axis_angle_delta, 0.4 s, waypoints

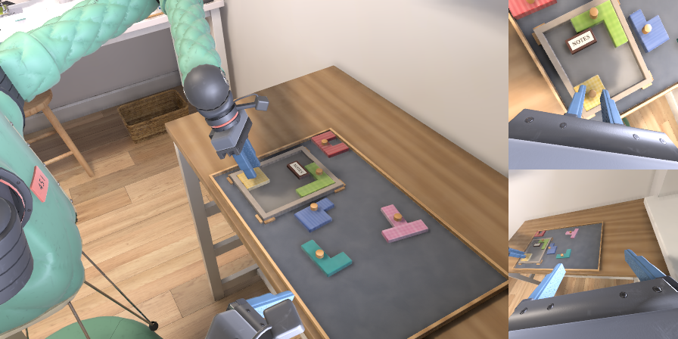R 433 -571 1000, 80 28 -52, 30 -95 -6, 110. L 555 -51 815, 28 -21 -94, -60 -80 0, 28. Camera 297 -813 1460, 25 74 -63, 91 -40 -9

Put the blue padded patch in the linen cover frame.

right position: -0.1 0.0 0.0
left position: 2.3 -4.9 2.6; rotation: 0.01 0.01 -1.00 14.0
